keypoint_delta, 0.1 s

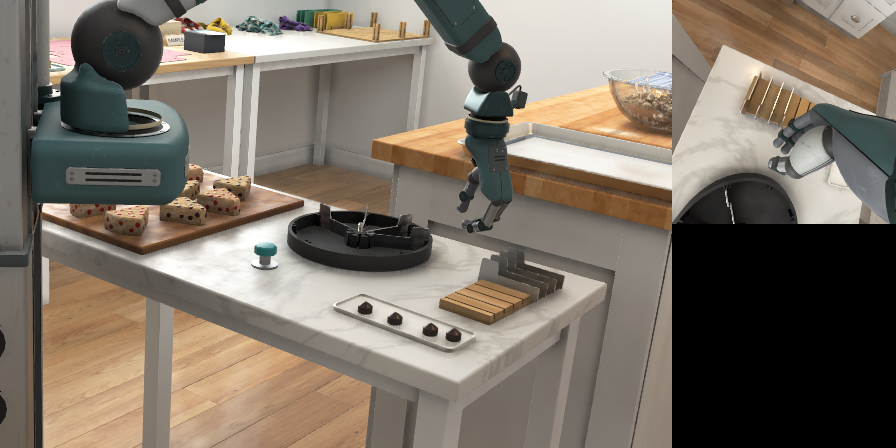R 242 426 1476, -31 80 52, 41 60 -69, 15, tips 15 32 125, 24 61 125, 6 61 125. Base. Camera 534, 2 30 95, 100 -8 0

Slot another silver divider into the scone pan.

R482498473565503520544498519t500500500i500499500m500500500
